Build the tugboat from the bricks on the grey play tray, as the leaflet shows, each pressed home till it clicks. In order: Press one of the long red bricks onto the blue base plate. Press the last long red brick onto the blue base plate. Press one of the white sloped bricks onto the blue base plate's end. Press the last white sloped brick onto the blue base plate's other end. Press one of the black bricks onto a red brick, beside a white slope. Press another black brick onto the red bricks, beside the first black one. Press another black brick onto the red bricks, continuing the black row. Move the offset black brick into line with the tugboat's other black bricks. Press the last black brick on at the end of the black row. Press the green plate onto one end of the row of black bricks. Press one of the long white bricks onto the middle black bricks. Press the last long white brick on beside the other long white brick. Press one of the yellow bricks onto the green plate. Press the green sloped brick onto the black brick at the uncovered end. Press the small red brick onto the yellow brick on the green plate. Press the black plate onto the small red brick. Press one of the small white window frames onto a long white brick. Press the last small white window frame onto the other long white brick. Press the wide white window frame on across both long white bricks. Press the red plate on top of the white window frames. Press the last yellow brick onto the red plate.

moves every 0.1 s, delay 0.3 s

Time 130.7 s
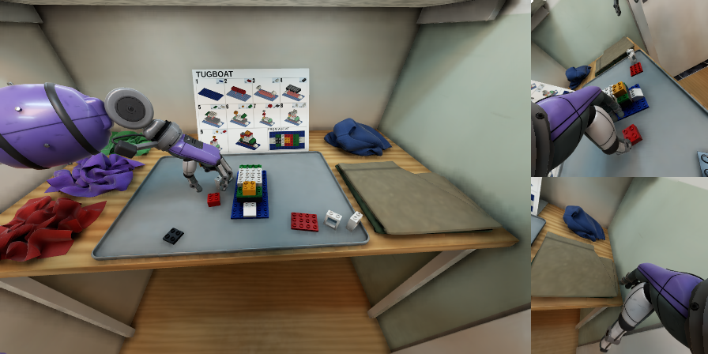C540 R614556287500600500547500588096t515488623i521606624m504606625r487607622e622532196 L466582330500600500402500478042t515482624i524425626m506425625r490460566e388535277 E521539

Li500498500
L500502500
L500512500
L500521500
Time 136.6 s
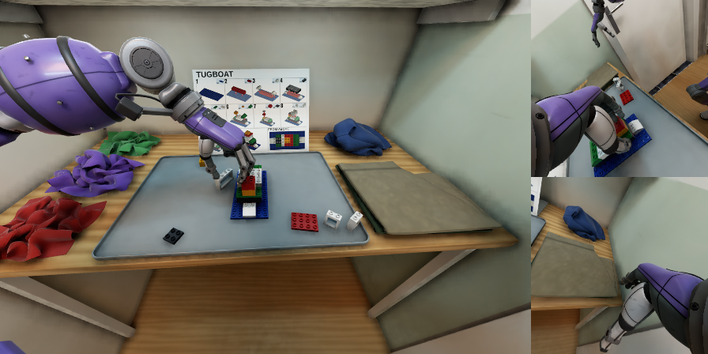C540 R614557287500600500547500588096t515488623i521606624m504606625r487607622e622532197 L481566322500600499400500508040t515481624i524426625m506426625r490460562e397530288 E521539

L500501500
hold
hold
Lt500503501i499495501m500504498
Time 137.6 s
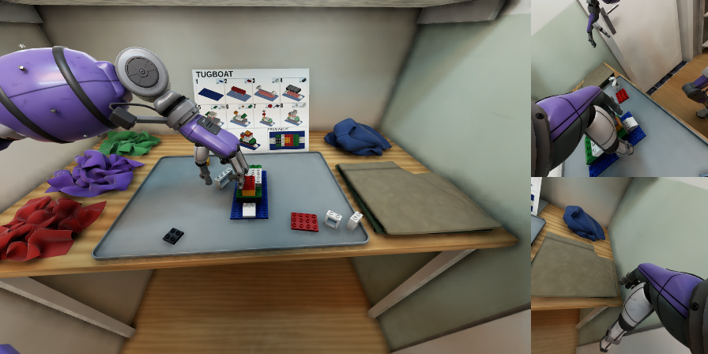C540 R614557287500600500547500588096t515488623i521606624m504606625r487607622e622532197 L478569320500600499401500511047t515489626i522416627m505438617r490460566e395531286 E521539

hold
Lm500500499
L498500499500501500500t500497501i500511502
L492500495500503500500t500491501i500516500
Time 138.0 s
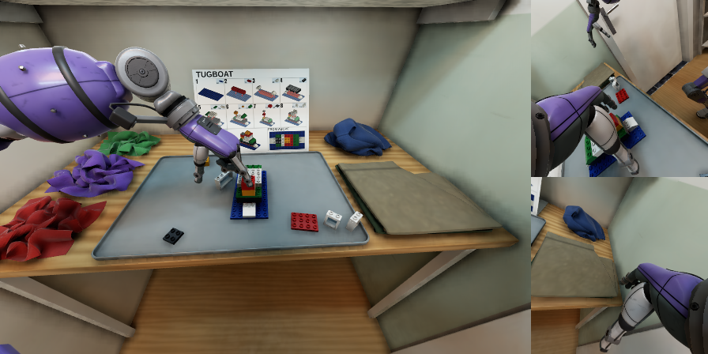C540 R614557287500600500547500588096t515488623i521606624m504606625r487607622e622532197 L478569320500600499401500511071t515512623i515395623m506456575r490460566e395531286 E521539

L482502490500505500500t500489501i500517494
L470510483500508500500t500488500i500514487
L461519478500510500500t500490497i501512485
L456525475500512500500t500489491i501509490
L458527476500512500500t501488483i501503495
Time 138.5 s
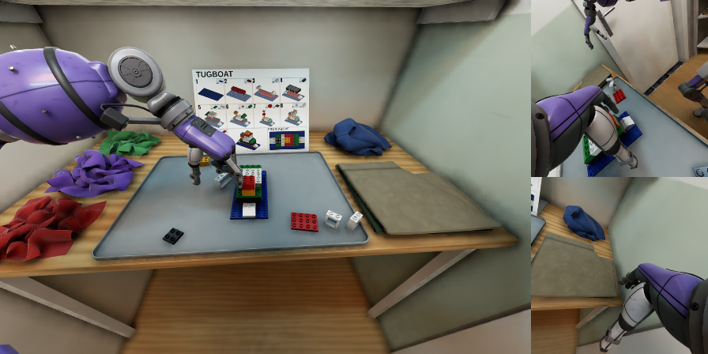C540 R614557287500600500547500588096t515488623i521606624m504606625r487607622e622532196 L475569318500600499401500515055t515504625i515411623m506456574r490460566e393532283 E521539

L464526479500510500500t501491486i501502499
L471524483500508500500t500493494i500502499
L480519489500506500500t500496504i501508498m500500498r500500499
L489514494t500498498i500501500m501500500r500500501
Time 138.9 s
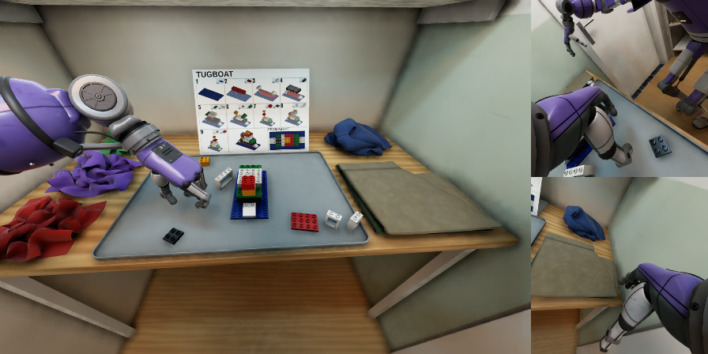C540 R614557287500600500547500588096t515488623i521606624m504606625r487607622e622532196 L460577310500600500404500528036t515491619i516424608m506456574r490460566e384536269 E521539

L496507497499501501500t500499498i500502500m500501500r500500499
Lt499504498i499496501m500500501r500500501
Lt500500498
L500500501
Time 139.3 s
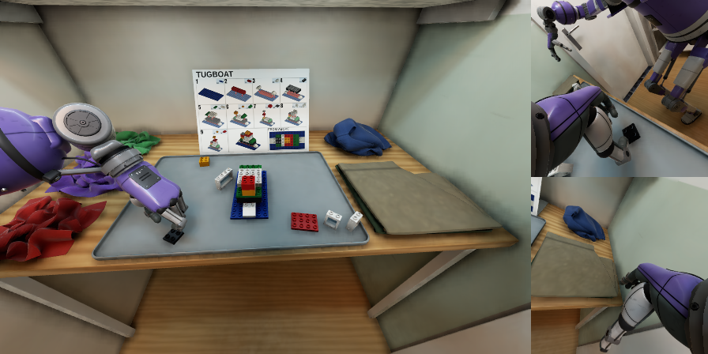C540 R614557287500600500547500588096t515488623i521606624m504606625r487607622e622532197 L449587303501600500408500539024t516482611i517429606m506456573r490460566e380537261 E521539

L500501501
L500505500
L500511500
L500518500
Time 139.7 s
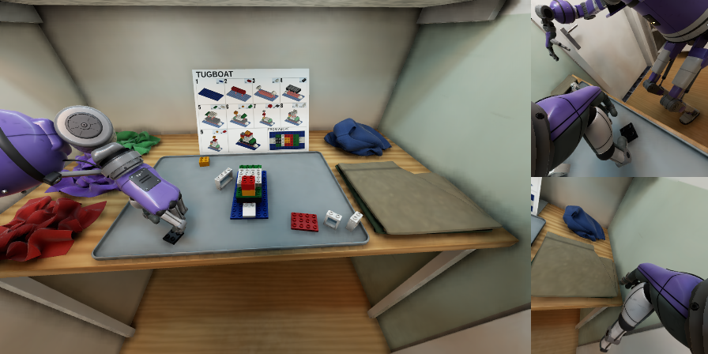C540 R614557287500600500547500588096t515488623i521606624m504606625r487607622e622532197 L449587303500600500408500539026t516482607i516426607m506456574r490460566e380537261 E521539

L500521500
L500518500
L500513500
L500507499
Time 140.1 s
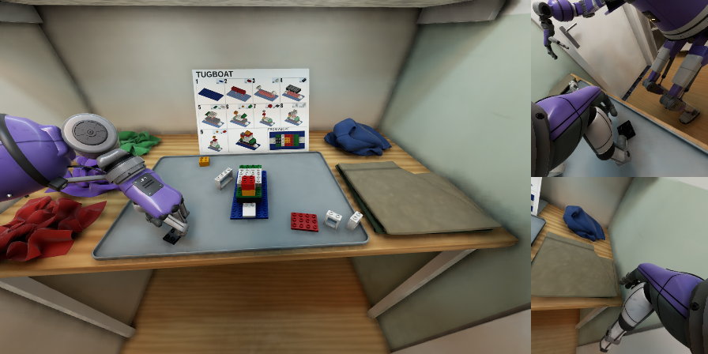C540 R614557287500600500547500588096t515488623i521606624m504606625r487607622e622532197 L449592303500600500408500539025t516481606i516425607m506456574r490460567e380537261 E521539

hold
L500500500
hold
Lt501496500i501504500
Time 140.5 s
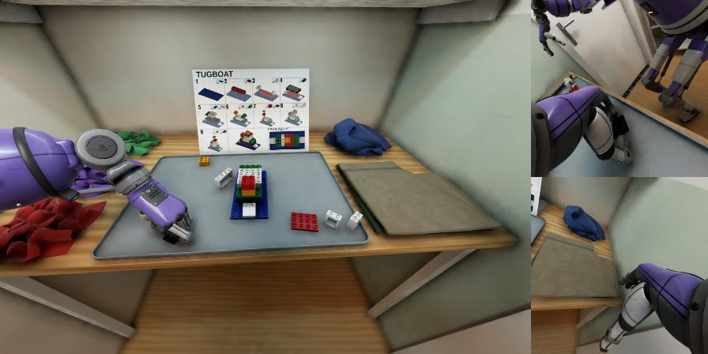C540 R614557287500600500547500588096t515488623i521606624m504606625r487607622e622532197 L449597303500600499408500539025t516481606i516425607m506456574r490460567e381538262 E521539

Lt501495500i501505500
Li501505500
Li500505500
Li500505500
Lt500498500i500505500
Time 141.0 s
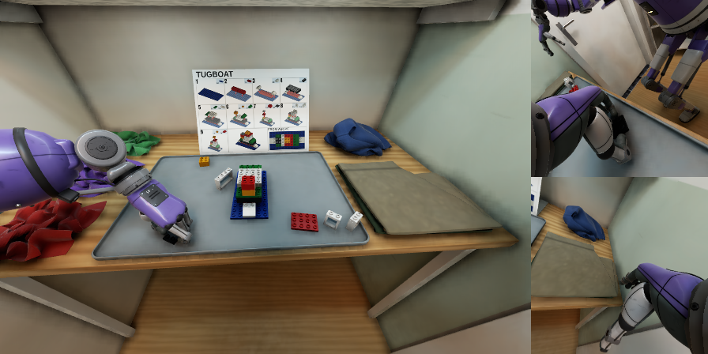C540 R614557287500600500547500588096t515488623i521606624m504606625r487607622e622532197 L449597303500600500408500539023t517479606i517427607m506456574r490460567e380538262 E521539

Li500499500
Lt500497499i501503499m500500499r500500499
L500498501m500500498r500500497
L502491502500499500500t500497499i501506499m500500497
L508484504500498500500t500496499i500506498m500500497r500500497
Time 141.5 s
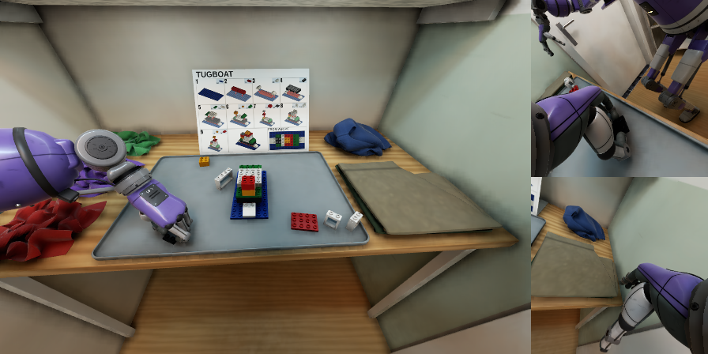C540 R614557287500600500547500588096t515488623i521606624m504606625r487607622e622532197 L449597303500600500408500539016t517476607i517433608m506456574r490460567e380538262 E521539

L518477510499495500500t500495498i500507497m500500497r500499498
L529472517498492501500t500494498i501508497r500499498
L538468522497489501500
L542468524497488501500t500493497i501509496m500500498r500500498
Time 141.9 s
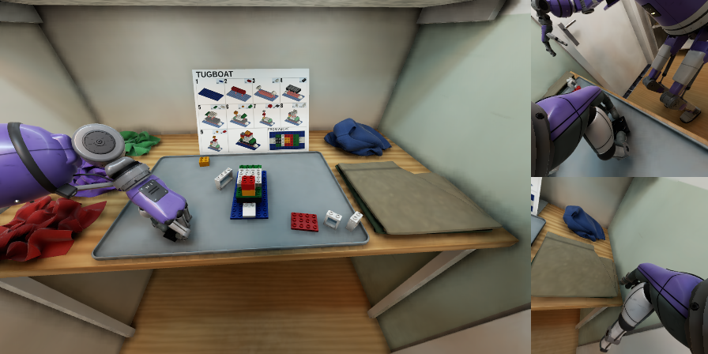C540 R614557287500600500547500588096t515488623i521606624m504606625r487607622e622532197 L450594304500600500407500538015t517475607i517433608m506456571r490460563e381537263 E521539

L544469526497487500500
L545471526497487500500t501491496i502510495m500500498
Re501500500 L544474526498487500500e528481533
Re501500500 L542478524498488500500t500490496i502511495m500500499r500499498e528478529
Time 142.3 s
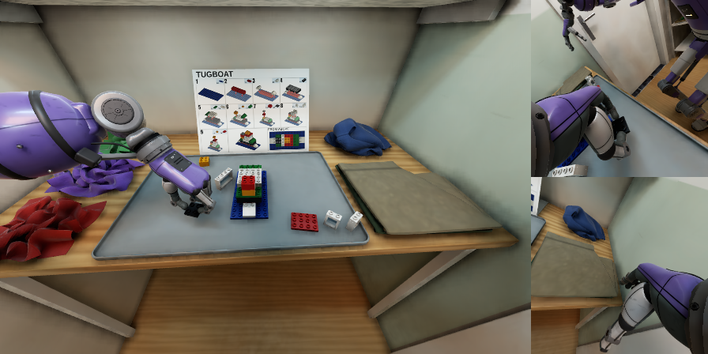C540 R614557287500600500547500588096t515488623i521606624m504606625r487607622e622532197 L464581312499600496403500524015t517475607i517433608m506456569r490459561e387536275 E521539

L536485521498489500500
L529494517498491500500t500489495i502512494m500499498
L518503511499494499500
L508508505500497499500t500487495i502513494r500500499
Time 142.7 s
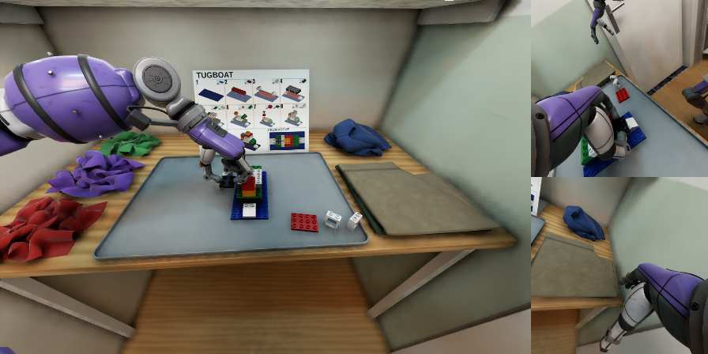C540 R614557287500600500547500588096t515488623i521606624m504606625r487607622e622533197 L482571323499600492400500506015t518475607i517434608m506456567r490459560e399531290 E521539

L502507502
Lt501486494i503514493m500500499r500499499
hold
hold
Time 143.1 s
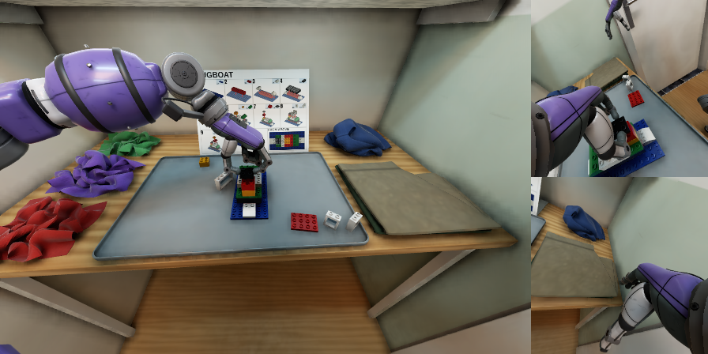C540 R614557287500600500547500588096t515488623i521606624m504606625r487607622e622533197 L491571328500599489400500497016t518475607i517434608m506455565r490458558e405530295 E521539

L500503499496501501500t500485493i502515493m500500498r500500499
L500507499493502502500
L501508500494502501500
L500507500
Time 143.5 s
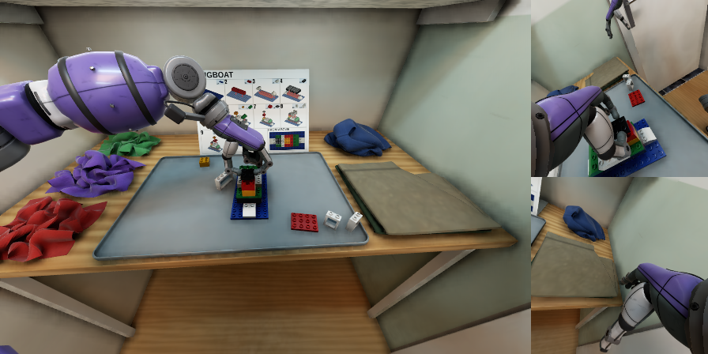C540 R614557287500600500547500588096t515488623i521606624m504606625r487607622e622533197 L491571328500599489400500497016t518475608i518434608m506455564r490457557e405530295 E521539

hold
hold
L500501500
hold
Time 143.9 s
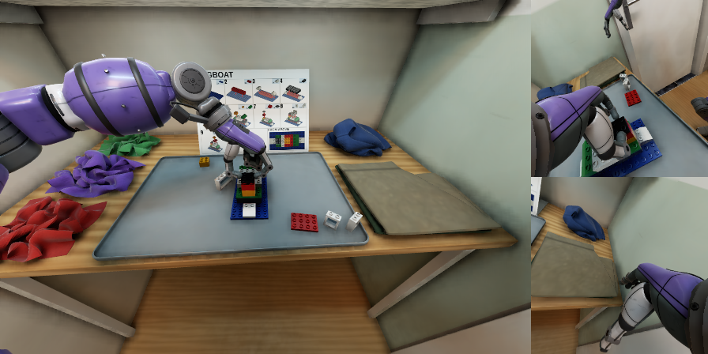C540 R614557287500600500547500588096t515488623i521606624m504606625r487607622e622533197 L491574328499598482400499499016t517475608i517434608m506455563r490457556e407531297 E521539

hold
L500504500
L500508500
L500512500
L500515500
L500513500499500501500
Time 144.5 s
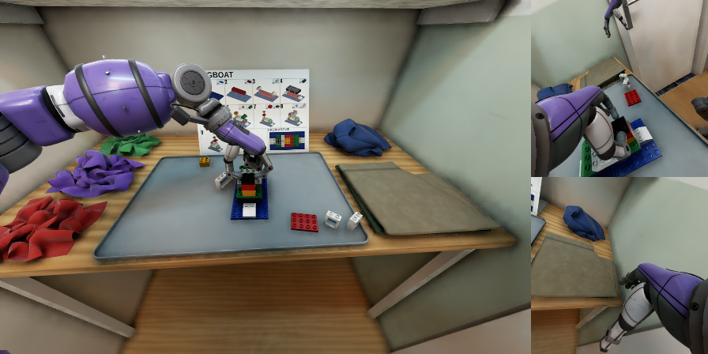C540 R614557287500600500547500588096t515488623i521606624m504606625r487607622e622533197 L491574328499598483400499499016t517475607i517433608m506455563r490457556e407531297 E521539

hold
hold
hold
hold
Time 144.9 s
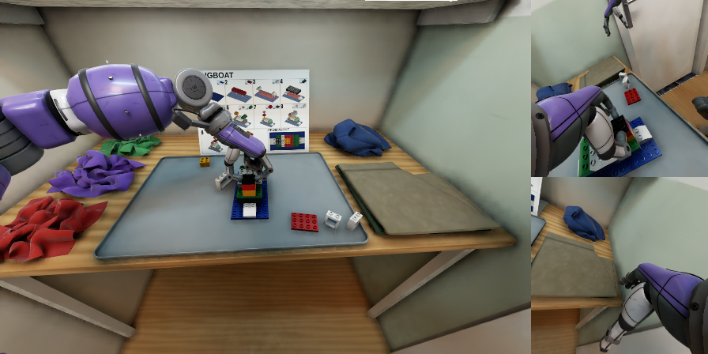C540 R614557287500600500547500588096t515488623i521606624m504606625r487607622e622533197 L491576328499598483400499499015t518475606i517434607m506455563r490457556e407532297 E521539

hold
L500503500t500492497i501507498
L500500500t500500499i500501500
L500499500t500501500i500499500
L500498500t500502500i500499500
L500492500t500503500i500498500e500494500
